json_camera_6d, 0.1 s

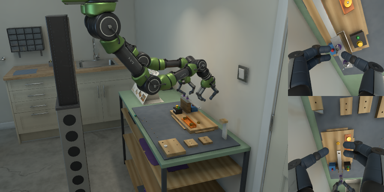R 388 26 1532, 3 94 34, -96 12 -25, 32, tips 0 -25 129, 12 24 130, -12 24 130. L 313 -11 1784, 26 93 26, -92 17 34, 22, tips 0 20 129, 12 -19 130, -12 -19 130. Base. Camera 778, -3 -94 -34
{"right": {"position": [0.388, 0.026, 1.532], "rotation": [0.273, 0.316, -0.909, -0.962, 0.120, -0.247], "gripper": 0.032, "thumb": [0.000, -0.025, 0.129], "index": [0.012, 0.024, 0.130], "middle": [-0.012, 0.024, 0.130]}, "left": {"position": [0.313, -0.011, 1.784], "rotation": [-0.275, 0.333, -0.902, -0.925, 0.165, 0.343], "gripper": 0.022, "thumb": [0.000, 0.020, 0.129], "index": [0.012, -0.019, 0.130], "middle": [-0.012, -0.019, 0.130]}, "base": [0.000, 0.000, 0.000]}

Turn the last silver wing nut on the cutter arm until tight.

{"right": {"position": [0.388, 0.026, 1.532], "rotation": [0.273, 0.315, -0.909, -0.962, 0.120, -0.247], "gripper": 0.032, "thumb": [0.000, -0.025, 0.129], "index": [0.012, 0.024, 0.131], "middle": [-0.012, 0.024, 0.130]}, "left": {"position": [0.314, -0.007, 1.785], "rotation": [-0.276, 0.333, -0.901, -0.924, 0.165, 0.344], "gripper": 0.023, "thumb": [0.000, 0.021, 0.130], "index": [0.012, -0.019, 0.130], "middle": [-0.012, -0.018, 0.130]}, "base": [0.000, 0.000, 0.000]}
